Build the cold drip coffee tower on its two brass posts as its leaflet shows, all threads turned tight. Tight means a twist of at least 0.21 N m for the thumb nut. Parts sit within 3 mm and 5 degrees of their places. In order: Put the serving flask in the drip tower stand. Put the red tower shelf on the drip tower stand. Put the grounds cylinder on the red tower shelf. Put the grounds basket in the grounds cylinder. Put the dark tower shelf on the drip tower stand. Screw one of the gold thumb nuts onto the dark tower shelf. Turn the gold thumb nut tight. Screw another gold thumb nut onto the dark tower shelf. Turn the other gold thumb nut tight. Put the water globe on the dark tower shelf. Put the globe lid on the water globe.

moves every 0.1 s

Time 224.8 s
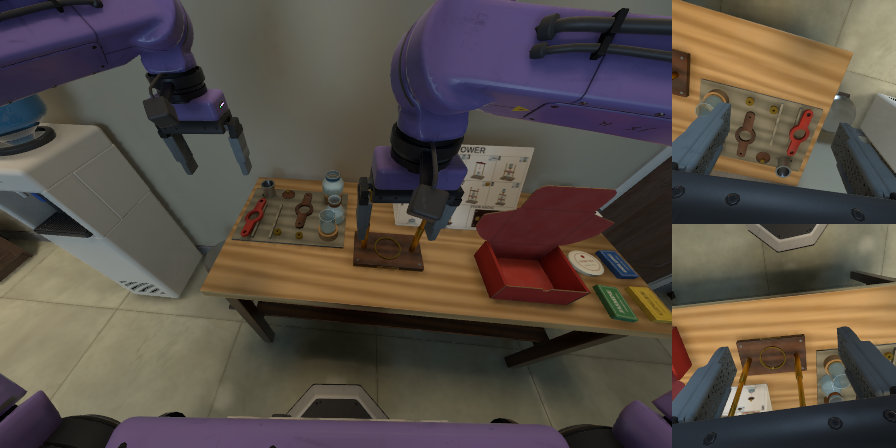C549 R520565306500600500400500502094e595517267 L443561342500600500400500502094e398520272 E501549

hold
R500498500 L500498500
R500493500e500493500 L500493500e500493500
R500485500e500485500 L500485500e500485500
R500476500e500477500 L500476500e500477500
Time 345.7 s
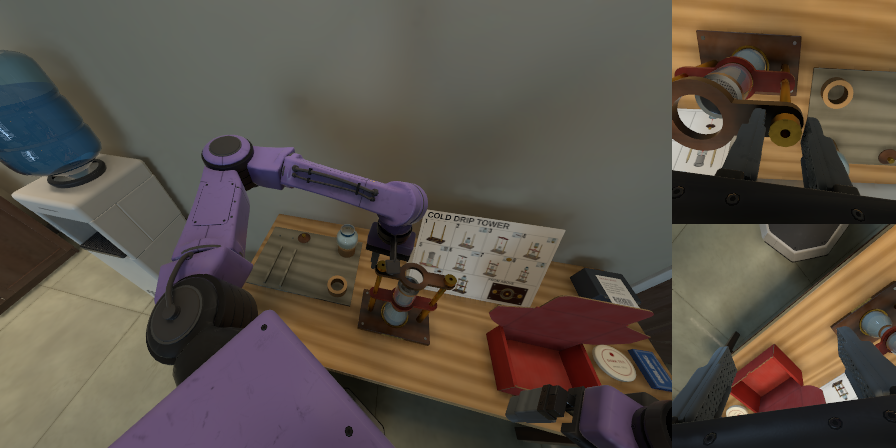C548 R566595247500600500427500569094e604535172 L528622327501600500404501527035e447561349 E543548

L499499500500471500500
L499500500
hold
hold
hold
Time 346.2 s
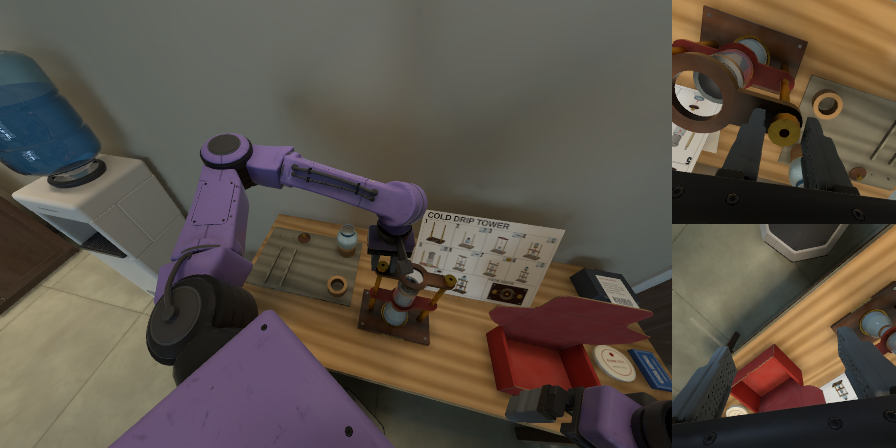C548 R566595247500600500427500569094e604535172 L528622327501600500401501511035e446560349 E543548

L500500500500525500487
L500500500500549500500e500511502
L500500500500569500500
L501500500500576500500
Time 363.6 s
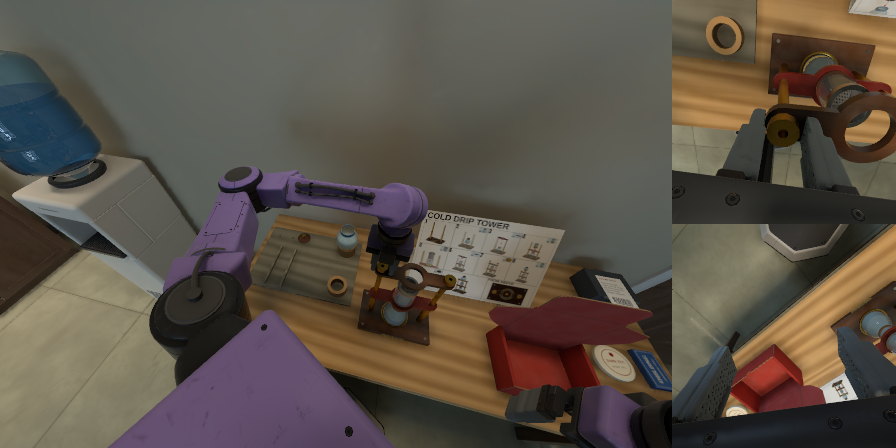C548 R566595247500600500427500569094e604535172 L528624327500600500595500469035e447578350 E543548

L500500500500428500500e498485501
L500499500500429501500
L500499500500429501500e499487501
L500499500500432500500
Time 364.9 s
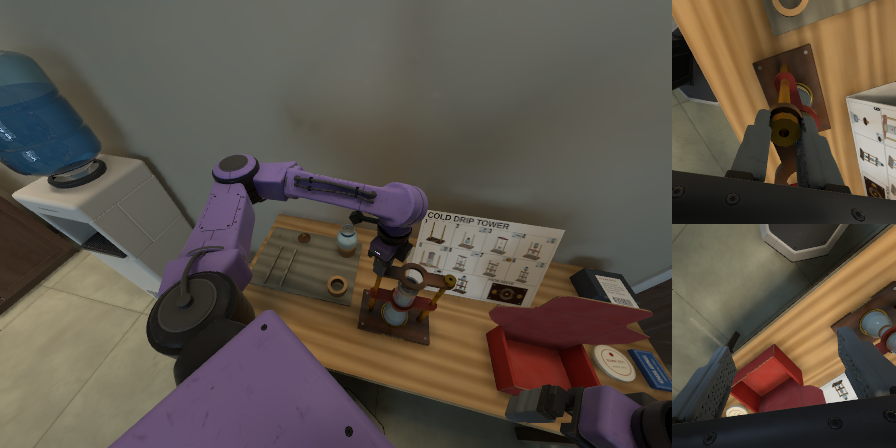C548 R566595247500600500427500569094e604535172 L528623327500600500573500568027e447572350 E543548

L500501500500566500500
L500501500500568500500e500516500
L500501500500568500500
L500501500500569500500
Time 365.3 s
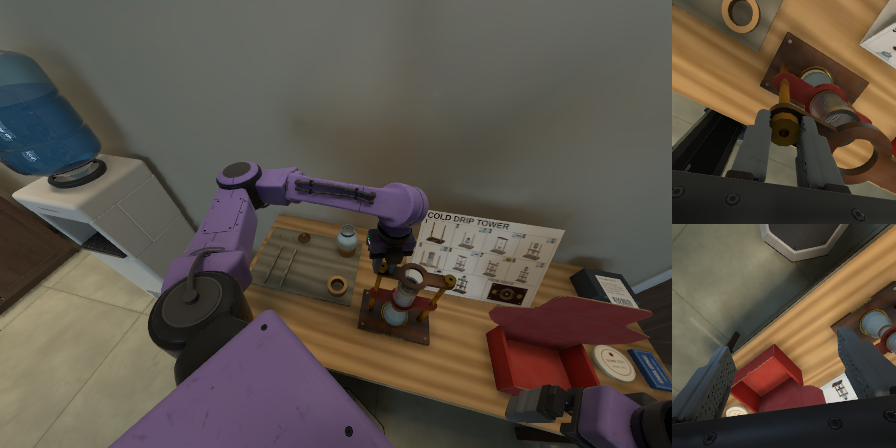C548 R566595247500600500427500569094e604535172 L528623327499600500600501499027e447576350 E543548

L500501501500567500500e501515499
L500501501500562500500
L501500500500554500500
L501500500500546500500
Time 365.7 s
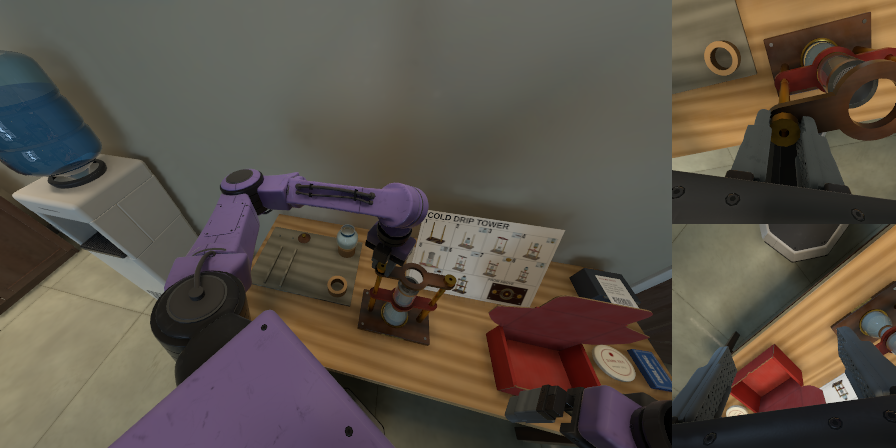C548 R566595247500600500427500569094e604535172 L527623327499600501575501434027e448580350 E543548

L501500500499541500500e501511499
L501500500499536500500
L501500500499533500500
L501500500500529499500
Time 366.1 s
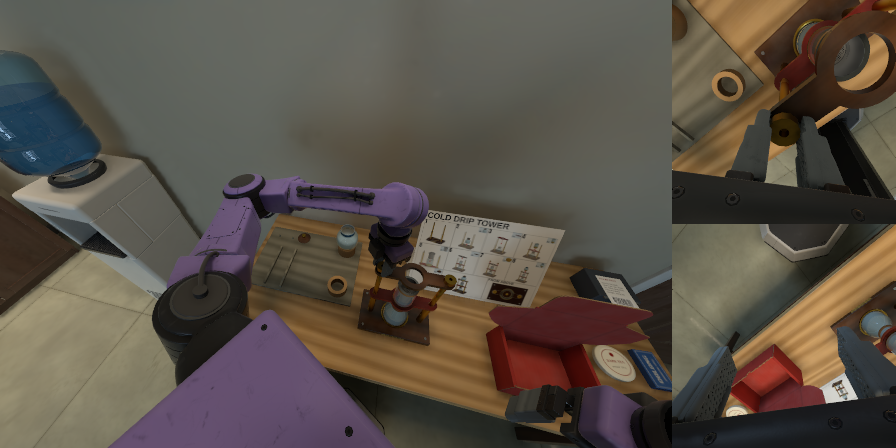C548 R566595247500600500427500569094e604535172 L527623327499600500544501410027e448583349 E543548

L501500500500527499500
L501500500500523499500
L501500500500521500500e501507499
L501500500500517500500
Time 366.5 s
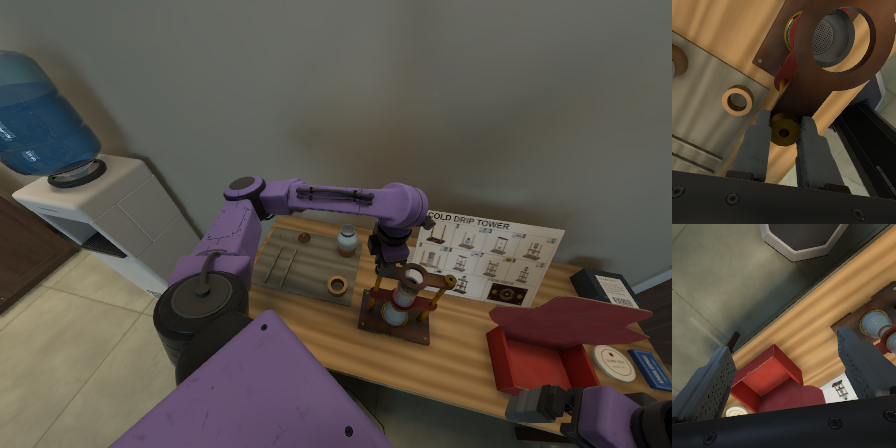C548 R566595247500600500427500569094e604535172 L528623327500600501515501401027e448585349 E543548

L501500500500514500500
L501500500500509500500
hold
hold
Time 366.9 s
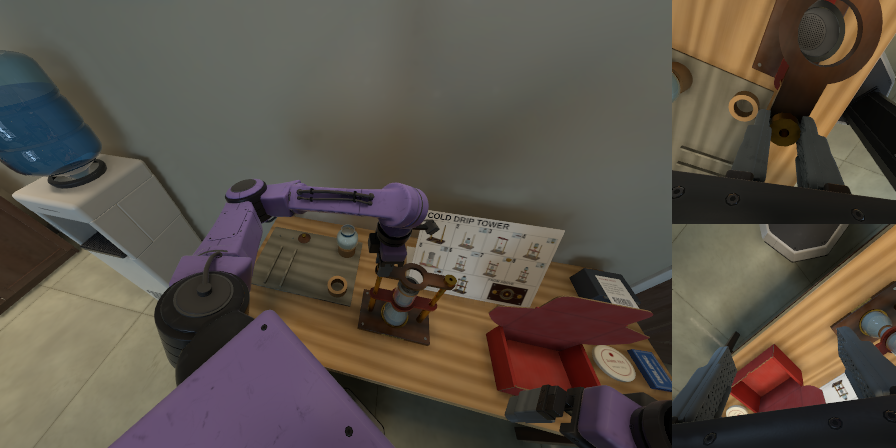C548 R566595247500600500427500569094e604535172 L528623327500600501499501400027e449586349 E543548

hold
L501500500500506500500
L501500500500511500500
L501500500500514500500
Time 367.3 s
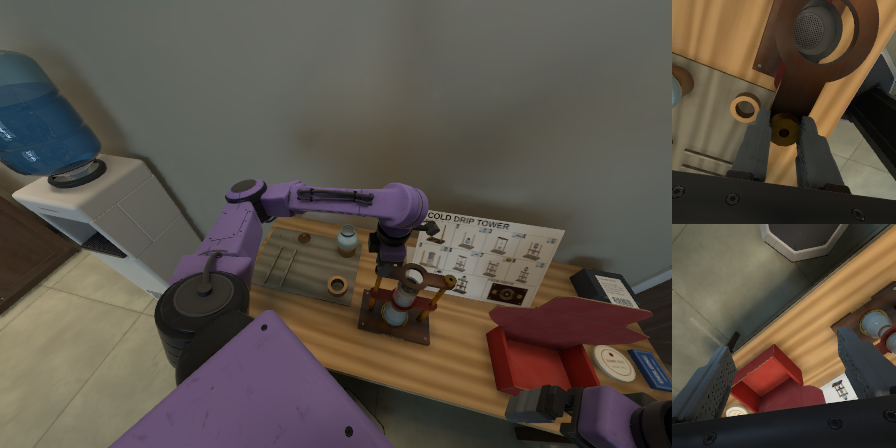C548 R566595247500600500427500569094e604535172 L528623327500600501494501400027e449586349 E543548

L501500500500513500500
L501500500499509500500
hold
hold
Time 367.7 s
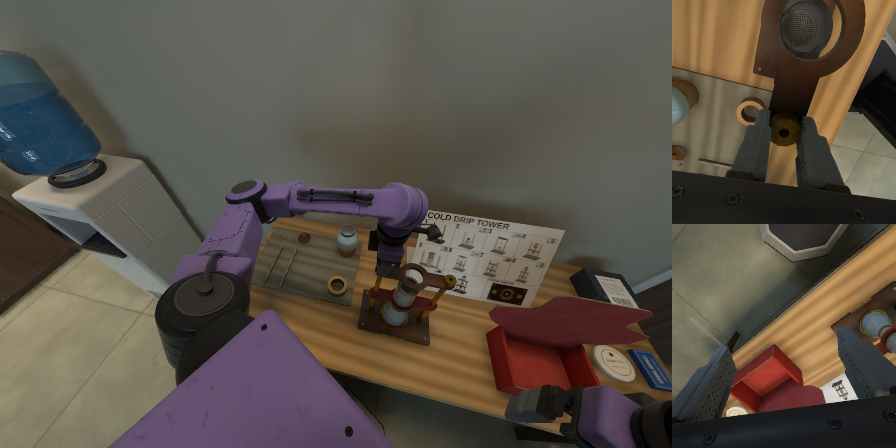C548 R566595247500600500427500569094e604535172 L528623327500600500483500401027e449587349 E543548

L501500500500501500500
hold
hold
L501500500500501500513
hold
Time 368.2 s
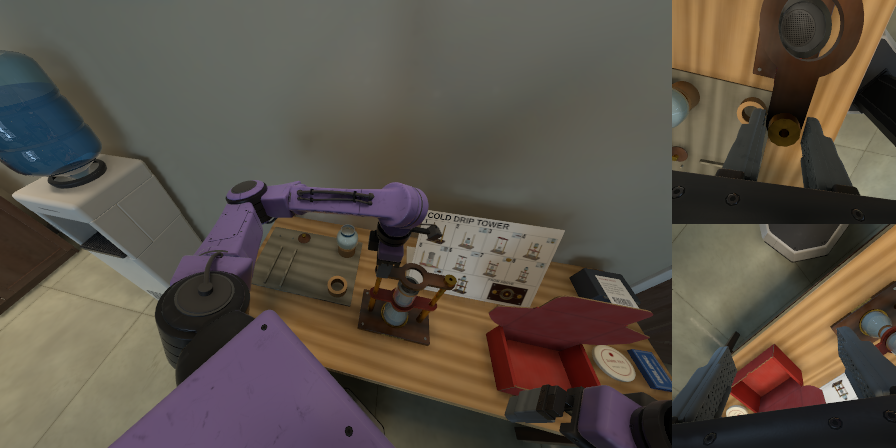C548 R566595247500600500427500569094e604535172 L528623327500600500482500402035e449587349 E543548

hold
hold
hold
hold
L500487500500498500500
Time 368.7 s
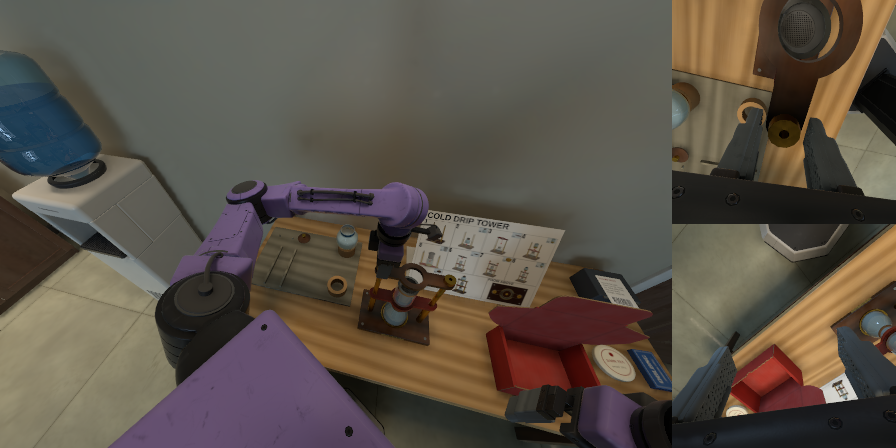C548 R566595247500600500427500569094e604535172 L528623327500600500481500402040e449587349 E543548

L500475503500496500500e501487503
L499467513500489500500
L498470525500481500500
L495480541500471500500
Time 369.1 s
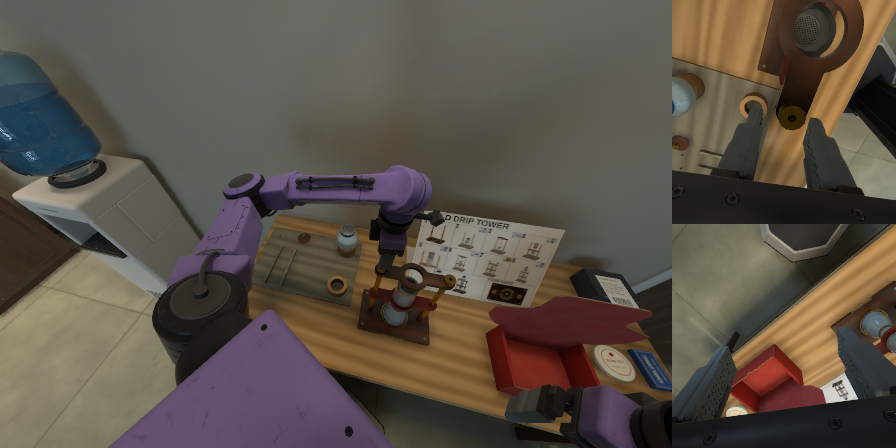C548 R566595247500600500427500569094e604535172 L527615330500600500491500400040e448582350 E543548

L492490552500463500500
L489500557500458500500e483493498
L488505556500456500512e484499497
L487509553501455500500
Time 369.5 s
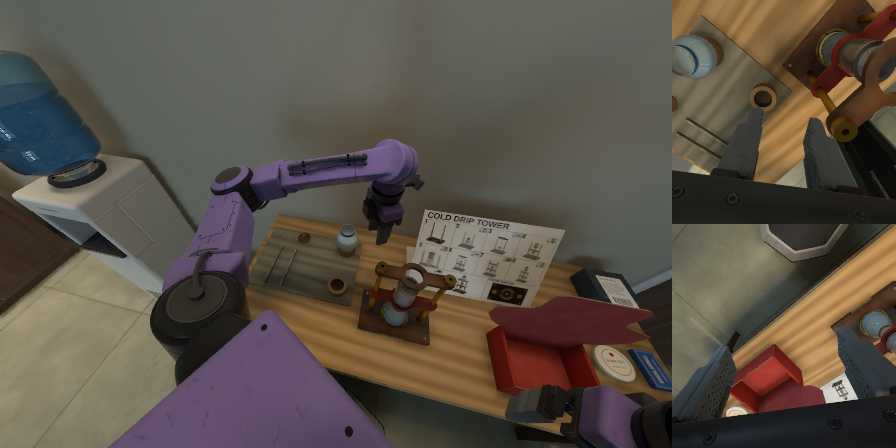C548 R566595246500600500427500569094e604535172 L525613345500600500529500404040e443578349 E543548

L487511550501455500519
L486514547501455500500
L485515546501456500513
L484517544501456500500e491501498
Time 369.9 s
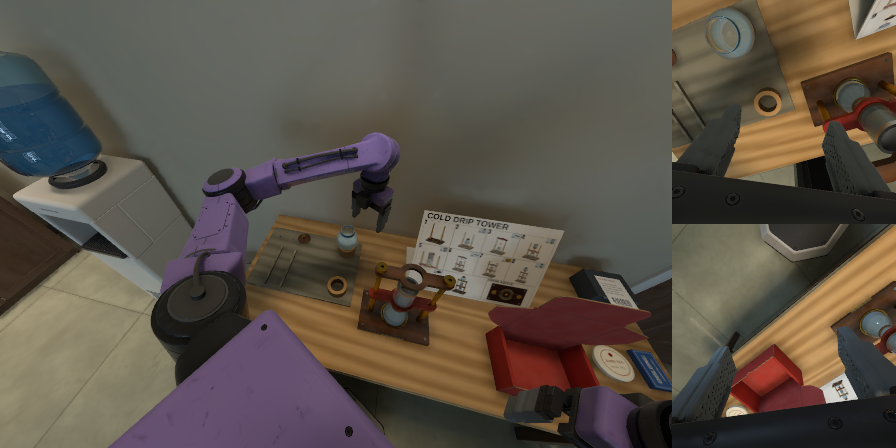C548 R566596247500600500427500569094e604535172 L520618364500600500576500436077e439578348 E543548

L484520543500456500500e493505498
L483524542500455500500
L483527542500455500500
L482533540501456500500
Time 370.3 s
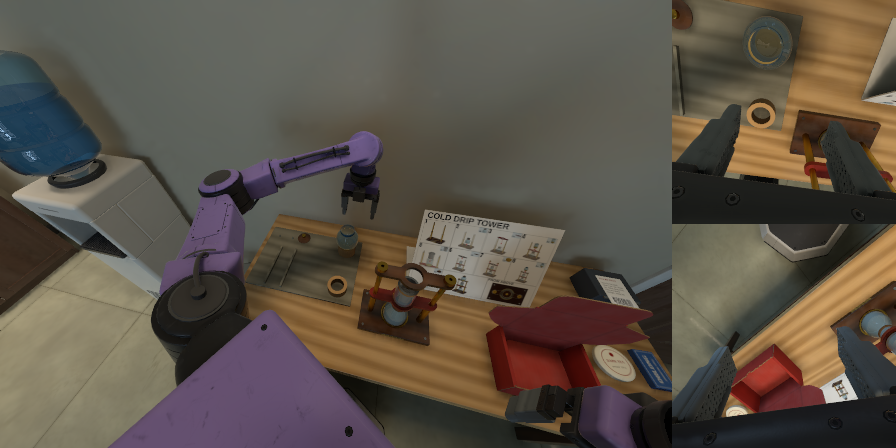C548 R566595247500600500427500569094e604535172 L515624378500600499598500481077e437579348 E543548

L483539537501456500500
L485549530501458500500e499513498
L488554523501461500500e501516498
L492551514501471500500
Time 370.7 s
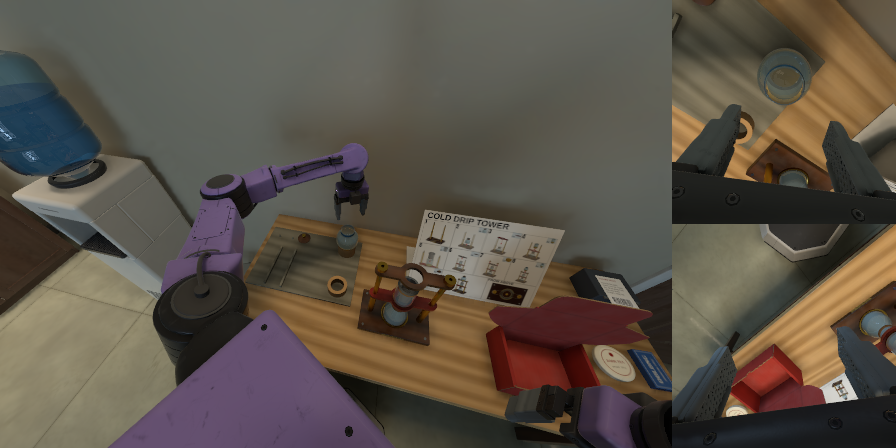C548 R566595247500600500427500569094e604535172 L510639389500600499595501530077e437582347 E543548

L496542507501482500500
L499526502
L500512499500497500500
L501503499
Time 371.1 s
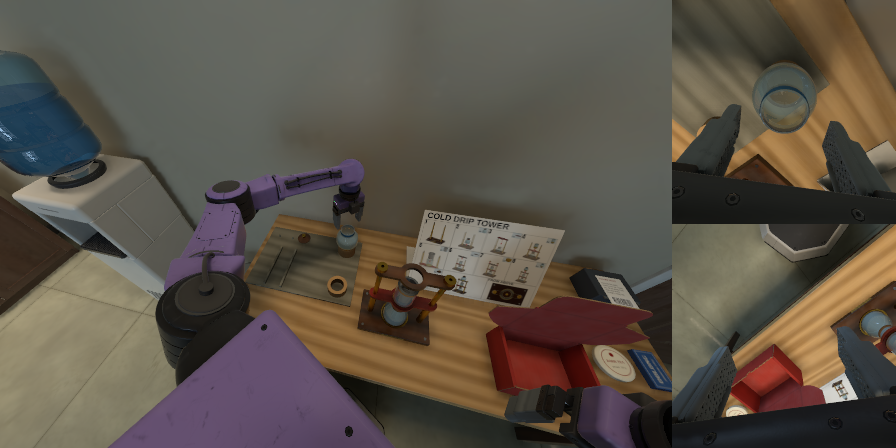C548 R566595246500600500427500569094e604535172 L509650390500600500589501545077e438585347 E543548

hold
hold
L500500500
L500505500
L501514499501500499500
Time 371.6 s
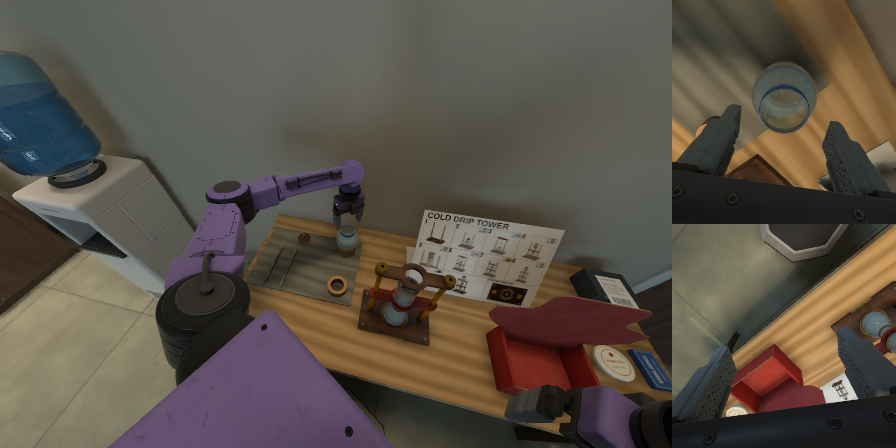C548 R566595247500600500427500569094e604535172 L509651390500600499589501545077e438585347 E543548

L502522498
L502525498
L501524499
L500522500
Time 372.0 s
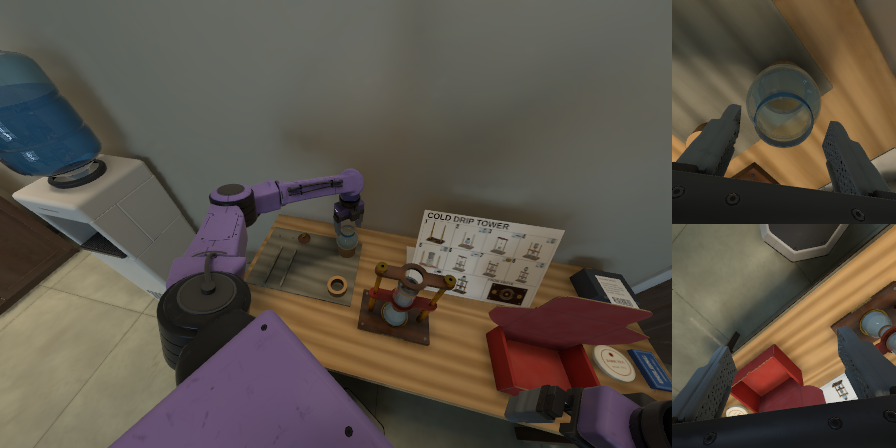C548 R566595247500600500427500569094e604535172 L509658390500600500589500545077e439588347 E543548

L500516500e503509499
L500510499
hold
L500501500
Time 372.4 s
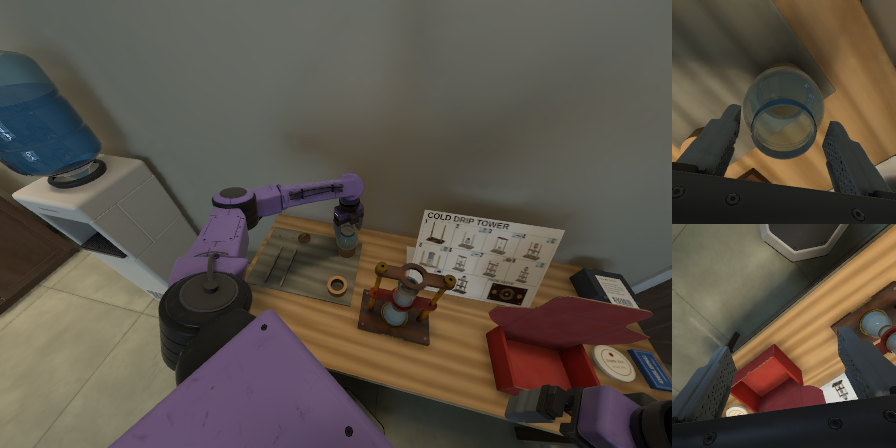C548 R566595247500600500427500569094e604535172 L509662390500600500589500545077e439590346 E543548

hold
hold
L500500500500501500470
hold
hold
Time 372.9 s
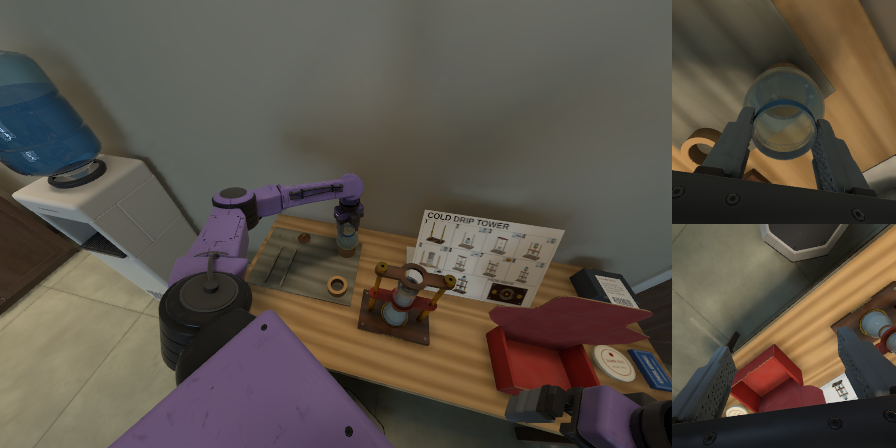C548 R566595247500600500427500569094e604535172 L509662390500600500590499544054e439590346 E543548

hold
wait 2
L500487500
L500472500
L500453500
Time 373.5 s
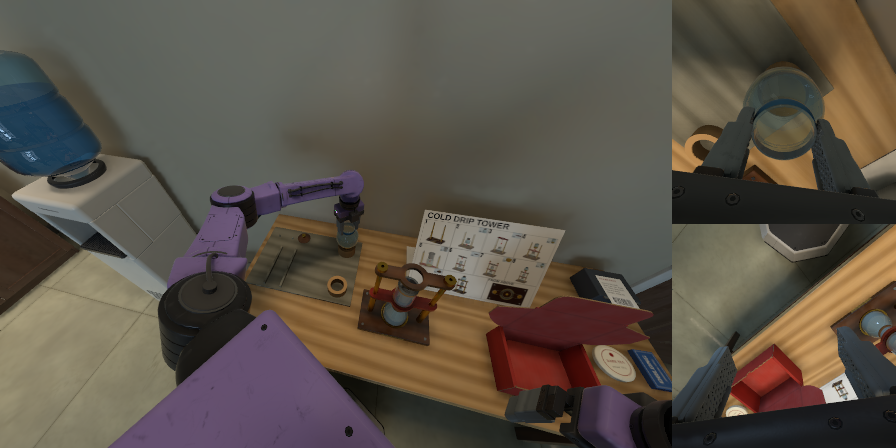C548 R566595246500600500427500569094e604535172 L509657390500600500590500544054e439589346 E543548

L500441499500499500500
L501434497500496500500e494481502
L503431495500492500500
L506431490500485500500
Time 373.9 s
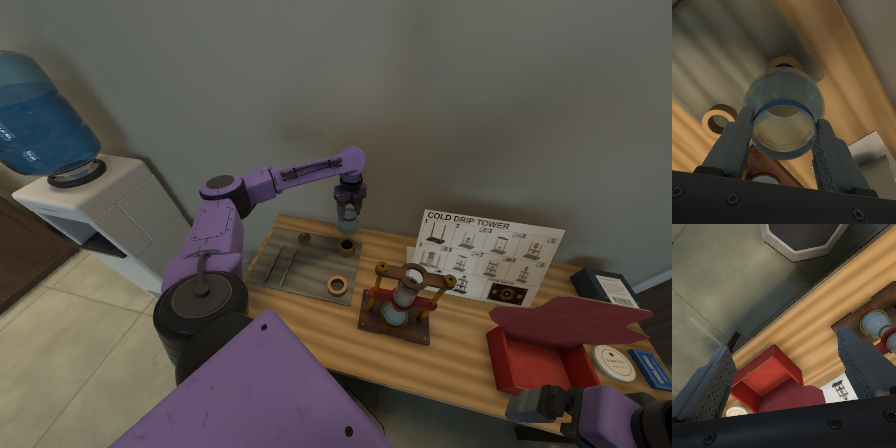C548 R566595246500600500427500569094e604535172 L510636389500600500587500549054e437582347 E543548

L509432485500479500500
L513435478500473500500
L516438472500470500500e507478503
L520442465500467500500
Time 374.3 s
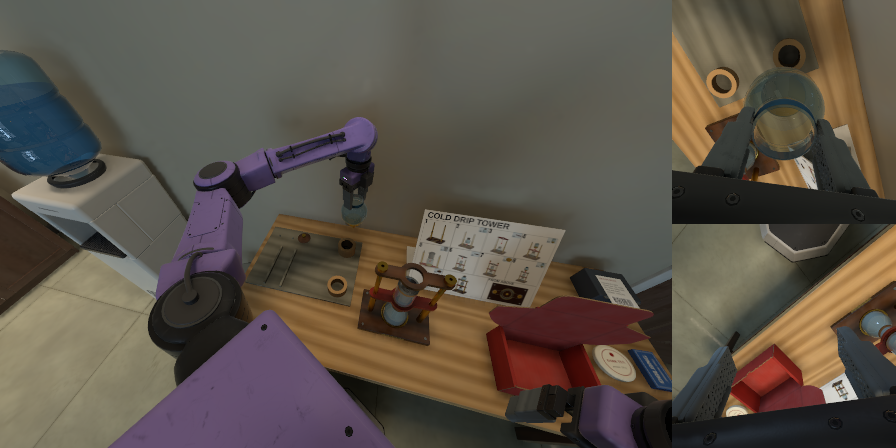C548 R566595247500600500427500569094e604535172 L514616382500600501569499572054e437574348 E543548

L523447460499465500500
L526452455499463500500
L527456452499462500500
L529461449500462501500e520472501
